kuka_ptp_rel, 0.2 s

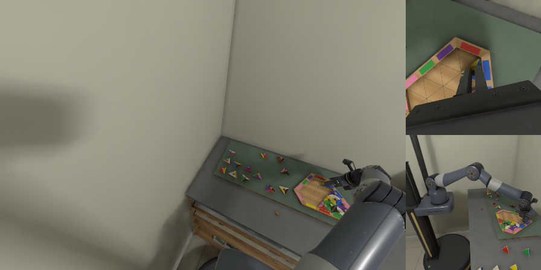R joints 29 78 31 23 64 -76, 703 -265 46, 29 24 -93, 61 -79 -1, 10. Torso joints 584. Base. Camera 18 189 768, 68 33 -66, 44 -90 0

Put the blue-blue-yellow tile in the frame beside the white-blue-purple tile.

PTP_REL {A1 0.04, A2 0.17, A3 -0.22, A4 -0.01, A5 0.13, A6 -0.02}
GRIP(23.9)
